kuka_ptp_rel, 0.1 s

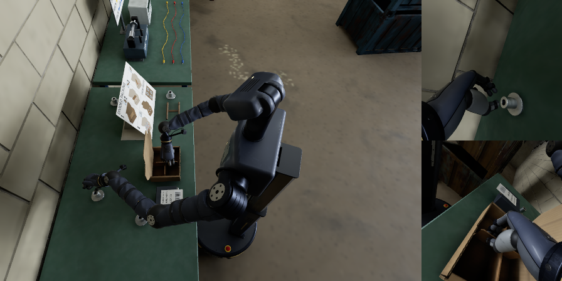R joints 37 25 -62 77 -93 70 96, 421 -49 45, -4 8 -100, -43 90 9, 0, tips 15 40 124, 23 54 125, 6 53 125, -10 43 56, -22 42 51. L joints 44 17 -47 51 0 -42 25, 731 241 89, 23 37 -90, -96 21 -16, 16, tips 15 -31 125, 24 -62 126, 7 -62 125, -10 -40 67, -22 -39 59. Torso joints 923. Base. Camera 98 477 1284, 10 -51 -85, -95 -30 7

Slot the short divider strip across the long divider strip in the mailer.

R: PTP_REL {A1 -0.01, A2 0.01, A3 -0.01, A4 0.07, A5 -0.03, A6 -0.02, A7 0.06}
R: GRIP(0.4)
R: SET_thumb({thumb_x -0.5, thumb_y -6.1, thumb_z 2.0})
R: SET_index({index_x 0.5, index_y 2.0, index_z 1.0})
R: SET_middle({middle_x 0.3, middle_y 3.1, middle_z 1.5})
L: PTP_REL {A1 -0.04, A2 0.06, A3 0.00, A4 0.11, A5 0.01, A6 -0.04, A7 0.01}
L: GRIP(30.9)
L: SET_thumb({thumb_x 0.0, thumb_y 7.9, thumb_z 0.0})
L: SET_index({index_x 0.0, index_y -8.0, index_z 0.0})
L: SET_middle({middle_x 0.0, middle_y -8.0, middle_z 0.0})
